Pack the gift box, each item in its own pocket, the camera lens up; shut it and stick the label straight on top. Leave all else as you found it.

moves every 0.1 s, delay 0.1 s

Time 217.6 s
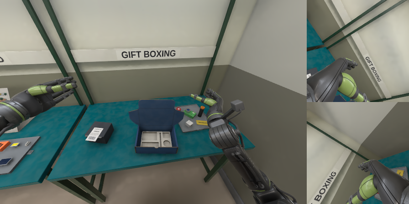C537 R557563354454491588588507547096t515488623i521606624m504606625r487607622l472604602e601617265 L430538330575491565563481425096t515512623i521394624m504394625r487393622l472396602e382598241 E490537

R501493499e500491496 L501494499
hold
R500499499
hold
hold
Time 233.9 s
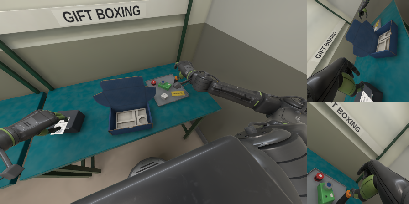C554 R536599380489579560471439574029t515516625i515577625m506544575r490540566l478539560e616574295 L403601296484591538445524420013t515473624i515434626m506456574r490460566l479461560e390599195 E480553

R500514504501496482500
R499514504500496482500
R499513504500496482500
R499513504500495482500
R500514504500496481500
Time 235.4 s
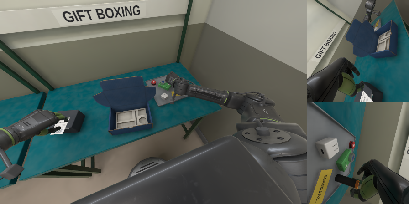C554 R538623389551553568419504558029t515516625i515577625m506544575r490540566l478539560e600585309 L403601296484591538445524420013t515473624i515434626m506456574r490460566l479461560e390599195 E480553

R501503500
hold
hold
hold
hold
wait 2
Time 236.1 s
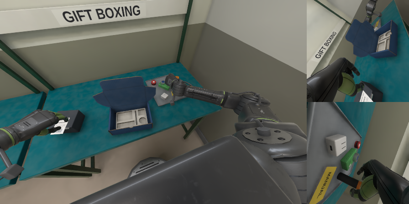C554 R538624389553549569418508557029t515516625i515577625m506544575r490540566l478539560e599585309 L403601296484591538445524420013t515473624i515434626m506456574r490460566l479461560e390599195 E480553

R501498499
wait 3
R502501501
R503504503
R505507505
R506508506501499500500
R507509507
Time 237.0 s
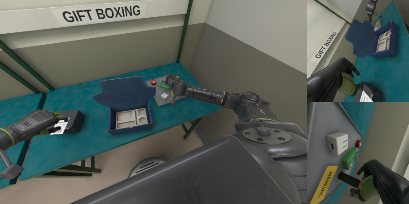C554 R539626391553549569418508557029t515516625i515577625m506544575r490540566l478539560e599585309 L403601296484591538445524420013t515473624i515434626m506456574r490460566l479461560e390599195 E480553

R506508507
R505507505
R504504503
R501501501
hold
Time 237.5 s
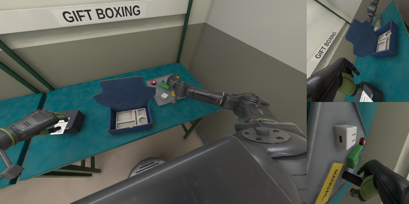C554 R542631394553549569418508557029t515516625i515577625m506544575r490540566l478539560e599586308 L403601296484591538445524420013t515473624i515434626m506456574r490460566l479461560e390599195 E480553

hold
Rt500507500i500496500
hold
Ri500495500
Rt500505500i500496500
Rt500504500i500496500
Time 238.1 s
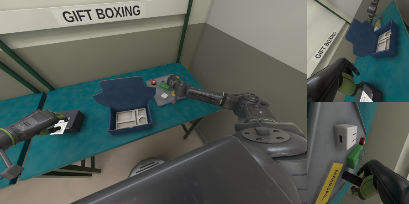C554 R542631394553549569418508557021t515522625i515574625m506544575r490540566l478539560e599586308 L403601296484591538445524420013t515473624i515434626m506456574r490460566l479461560e390599195 E480553

R501499500t500504500i500496500
Rt500505500i500496500
Rt500505500i500496500
Rt500505500i500496500
Rt500503499i500497499
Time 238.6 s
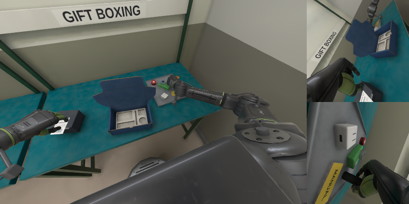C554 R542631395553549569418508557013t515528625i515569625m506544575r490540566l478539560e599586308 L403601296484591538445524420013t515473624i515434626m506456574r490460566l479461560e390599195 E480553

Rt500509497i501491498m500500498r500500498l501500498
Rt501515495i502485496m500500497r500500497
R500498499t501516495i502484496m500500497l501501497
R500493499t501516495i502483495m500500497r500500497
R500486499i503483495m500500497r500500497l501501497
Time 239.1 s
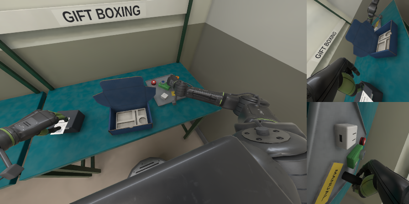C554 R542631395553549569418508557010t515530624i515567625m507544572r490540564l479539558e599586308 L403601296484591538445524420013t515473624i515434626m506456574r490460566l479461560e390599195 E480553

R500478498500500501500m500500497r500500497
R499474495499500502500m500500497r500500497l500500498
R497477486496502504500m500500497r500500497l500500498
R493483476493504506500
R490488468490506509500m500500497r500501497l500501498e504492501
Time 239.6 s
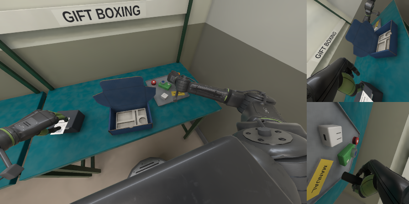C554 R541620390552554566419507558010t515530624i516567625m507544567r490540559l479540554e602581308 L403601296484591538445524420013t515473624i515434626m506456574r490460566l479461560e390599195 E480553

R488491462488506511500
R488493459487507511500m500500497l500501498
R488494459487507511500
R488493459487507512500t502516495m500501498r500501499l500501499
R488494459487507512500
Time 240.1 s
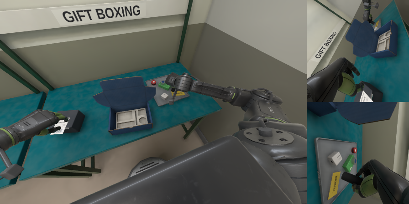C554 R535617371546575548424505565010t515530624i516567625m507544564r490541557l478541551e603579308 L403601296484591538445524420013t515473624i515434626m506456574r490460566l479461560e390599195 E480553

R488494460487507511500
R488494462487507511500r499502499
R486493464487507512500
R484493468488507512500
R482492473488507513500
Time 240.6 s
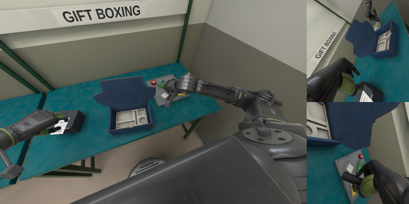C554 R527614347530593520432506573011t515530624i516567625m507545562r490543556l478542551e603581308 L403601296484591538445524420013t515473624i515434626m506456574r490460566l479461560e390599195 E480553

R480492477488506513500
R476493479489506513500e489506506
R473495481490507513500
R467498481490508514500
R462501481490509513500
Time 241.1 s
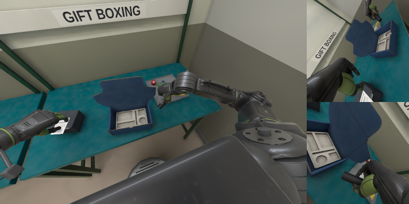C554 R513612335507600498440506580011t515530624i516567625m507545562r490543556l478542551e596586311 L403601296484591538445524420013t515473624i515434626m506456574r490460566l479461560e390599195 E480553

R457502482491510513500
R455504482492510513500
R453505481492510513500
R453505481492511512500
R454506482492511512500
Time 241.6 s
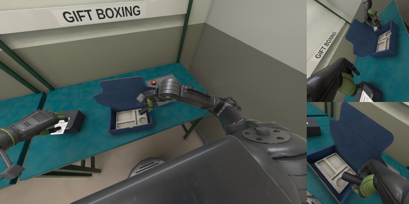C554 R490614325484597483453508588011t515530624i516567625m507545562r490543556l478542551e580598312 L403601296484591538445524420013t515473624i515434626m506456574r490460566l479461560e391599195 E480553

R454506482492511513500
R455506481492510513500
R459508482493509512500e469519485
R474515488496506508500e485514486
R489521495498503504500t503515496e499510487
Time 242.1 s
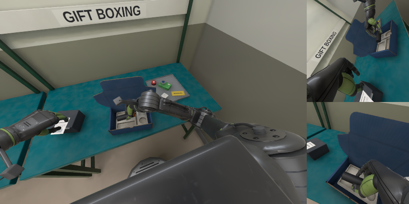C554 R465617315459587474469513594011t515530624i516567625m507545562r490543556l478542551e560611306 L403601296484591538445524420013t515473624i515434626m506456574r490460566l479461560e391599195 E480553

R498525499e508508487
R502526499e510506489
R502522499
R501514500
R501506500
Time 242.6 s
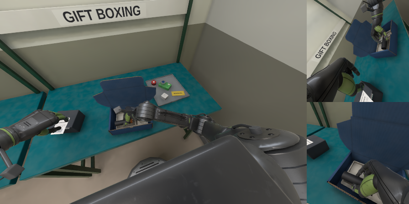C554 R461630313455585473471514595011t516530624i516567625m507545562r490543556l478542551e562615300 L403601296484591538445524420013t515473624i515434626m506456574r490460566l479461560e391599195 E480553

hold
hold
R502499499
hold
R501500500500501499500
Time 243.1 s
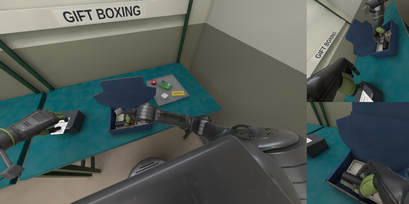C554 R461632313455585473471514595011t517530624i516567625m507545562r490543556l478542551e563616299 L403601296484591538445524420013t515473624i515434626m506456574r490460566l479461560e391599195 E480553

R502501501500502499500
R502502501501502499500
R503502500501502498500
R502503500
R501503500
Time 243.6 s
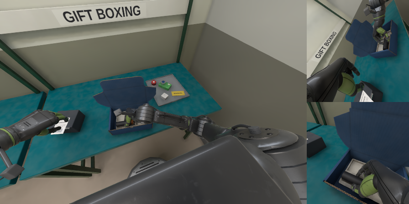C554 R462633314456587475474514596011t517530624i516567625m507545562r490543556l478542551e562616299 L403601296484591538445524420013t515473624i515434626m506456574r490460566l479461560e391599195 E480553

R501503500
hold
R501500499
hold
R501499500
hold
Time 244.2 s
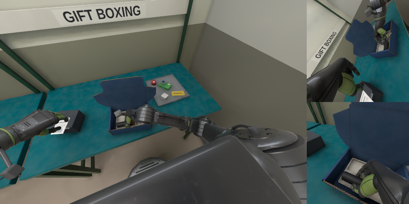C554 R462635314457587475474514596011t517530624i516567625m507545562r490543556l478542551e562616298 L403601296484591538445524420013t515473624i515434626m506456574r490460566l479461560e391599195 E480553

hold
Rt501516495
R502499500
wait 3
Rt501508498i501491498
Rt501500500i500499500
Rt500498500i500502500
Rt500496500i500504500
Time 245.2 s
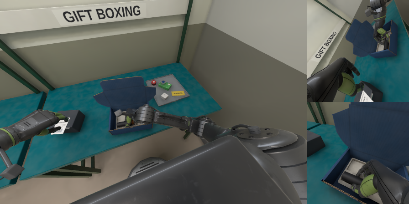C554 R462635314457587475474514596013t516529624i516568626m507545562r490543556l478542551e563616298 L403601296484591538445524420013t515473624i515434626m506456574r490460566l479461560e391599195 E480553

hold
Rt500495500i500502500m500499502r500499502l500499501
Rt500497500m500499506r500498504l500498504
Rt499497500r501497505l501497504
R501495500t499499500m500500506r500499506l501499505
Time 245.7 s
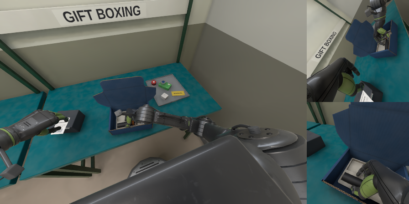C554 R462635314456587475474514596019t516524624i516571625m507544565r490542557l478541552e563616298 L403601296484591538445524420013t515473624i515434626m506456574r490460566l479461560e391599195 E480553

R501488500i499500500m500500506
R502480501r500500504l500500503
R502472502m500500504
R504469502t500488500i500512500r500500502l500500502e492491515
R507469503t500476500i500524500r500500502e494489516
